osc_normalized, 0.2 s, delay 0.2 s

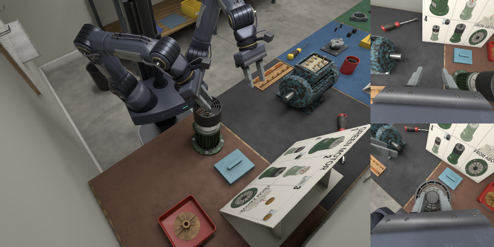R 511 19 237, 29 43 -85, 82 -57 -1, 33. L 494 231 222, 53 4 -85, 19 -98 7, 50. Base. Camera 976 -234 795, -59 21 -78, 43 90 -9

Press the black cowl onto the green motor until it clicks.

[-0.001, -0.005, 0.000, 0.000, 0.000, 0.000, 1.00, 0.000, 0.000, 0.000, 0.000, 0.000, 0.000, 0.09, 0.000, 0.000, 0.000]
